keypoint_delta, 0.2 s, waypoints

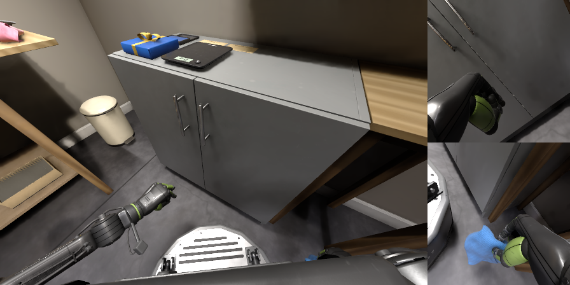R 384 672 10, -15 98 -14, -8 13 99, 0, tips 14 38 123, 16 56 124, 7 45 62, -10 43 56, -22 42 51. L -161 567 223, 31 86 39, -54 50 -67, 0, tips 21 -44 80, 18 -47 124, 6 -43 74, -10 -40 66, -22 -38 60. Base. Camera 975, 0 74 67, 100 0 0

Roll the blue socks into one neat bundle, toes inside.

R495484484504504521509501530t502508498i502493497m500500500r500500500l501500500 L500500500t500499501i500499500m500500500r500500500l500500500 B500500500
